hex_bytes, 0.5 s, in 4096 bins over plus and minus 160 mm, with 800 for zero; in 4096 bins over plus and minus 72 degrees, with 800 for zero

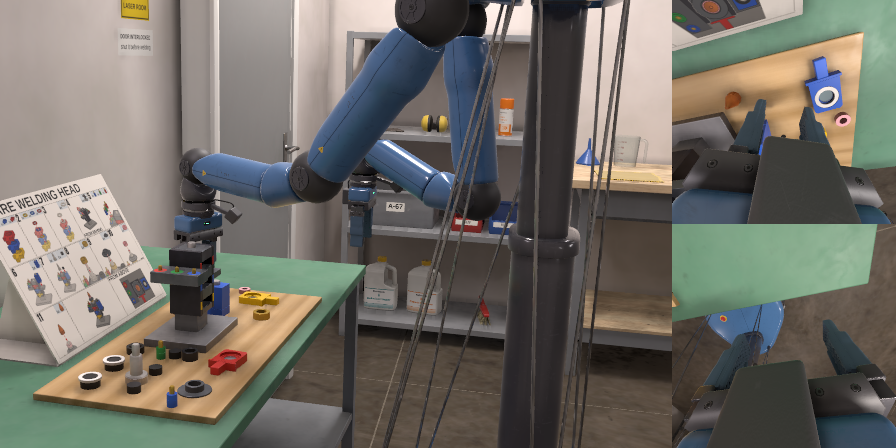R 71 425 1848, 0 100 0, 24 0 97, 94. L -276 456 1618, 0 100 0, 60 0 80, 45. Base. Camera 1395, 1 21 98, 100 -3 0

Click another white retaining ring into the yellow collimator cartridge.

8008008008008008000006E42406CE7FC7FB6B285B800800800
